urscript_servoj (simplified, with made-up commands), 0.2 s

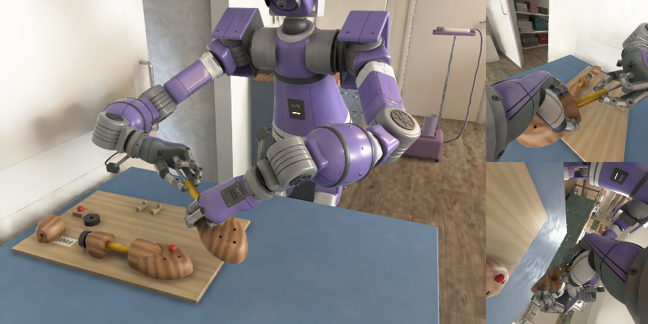R joints 79 32 -47 70 -58 82 18, 558 -47 166, 43 83 -36, -90 41 -13, 9, tips 15 32 124, 24 56 125, 7 58 125, -10 42 56. L joints 87 28 -57 66 98 -62 7, 595 28 139, -39 -54 -74, -85 51 8, 56, tips 16 -11 124, 24 -81 125, 7 -82 125, -10 -43 55. Torso joints 441. Base. Camera 1166 415 559, -80 -43 -41, -47 88 -1
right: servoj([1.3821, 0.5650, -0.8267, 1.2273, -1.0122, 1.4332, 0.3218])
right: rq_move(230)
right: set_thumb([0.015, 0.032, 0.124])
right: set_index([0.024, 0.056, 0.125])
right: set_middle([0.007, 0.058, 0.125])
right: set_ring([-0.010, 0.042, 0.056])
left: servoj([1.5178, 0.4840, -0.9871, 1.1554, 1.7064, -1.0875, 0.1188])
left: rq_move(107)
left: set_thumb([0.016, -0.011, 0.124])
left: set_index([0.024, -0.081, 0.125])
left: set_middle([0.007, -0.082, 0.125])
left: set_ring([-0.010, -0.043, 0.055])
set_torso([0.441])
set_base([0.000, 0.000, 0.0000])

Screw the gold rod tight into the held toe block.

right: servoj([1.2829, 0.5493, -0.7597, 1.1690, -0.8119, 1.3674, 0.5520])
right: rq_move(255)
right: set_thumb([0.018, 0.052, 0.117])
right: set_index([0.022, 0.046, 0.121])
right: set_middle([0.006, 0.048, 0.120])
right: set_ring([-0.010, 0.041, 0.057])
left: servoj([1.5179, 0.4856, -0.9859, 1.1573, 1.7086, -1.0891, 0.1182])
left: rq_move(147)
left: set_thumb([0.023, -0.067, 0.101])
left: set_index([0.020, -0.048, 0.117])
left: set_middle([0.006, -0.054, 0.116])
